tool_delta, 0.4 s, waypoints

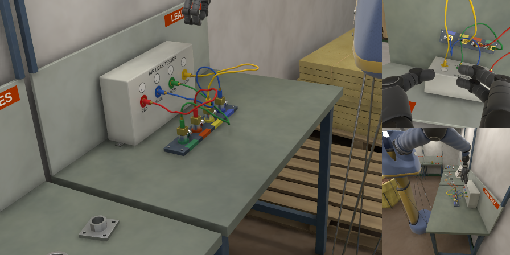R -9 509 1875, -6 100 4, -37 1 -93, 45, tips 0 -35 159, 15 33 160, -15 33 160. Base. Camera 852, -3 44 90, 100 7 0

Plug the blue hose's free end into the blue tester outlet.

done
